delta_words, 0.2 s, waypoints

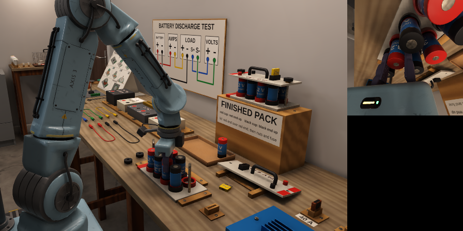R -12 400 822, 0 100 0, 23 0 97, 31. Camera 467, 0 29 96, 100 0 0

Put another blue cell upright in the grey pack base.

R away 2 tipaway 0 open 10
